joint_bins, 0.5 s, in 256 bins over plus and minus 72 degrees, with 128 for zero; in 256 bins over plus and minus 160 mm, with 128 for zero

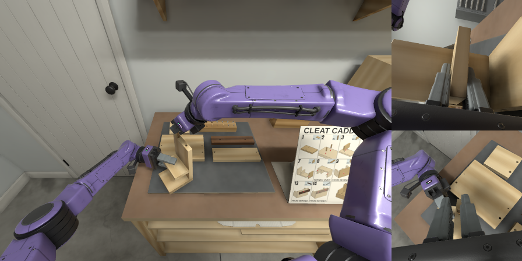R joints 128 46 69 117 -73 -60 -125, 529 -66 257, 53 37 -76, 58 -82 1, 16. L joints 66 13 97 44 18 -112 21, 508 -34 89, -55 -84 -1, 0 0 -100, 22. Torso joints 740. Base. Head -15 43. Camera 131 -22 612, 70 -20 -68, -27 -96 0

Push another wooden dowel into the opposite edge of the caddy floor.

127 128 127 129 126 129 129 0 128 127 128 127 128 127 128 0 128 128 128 128 128 128
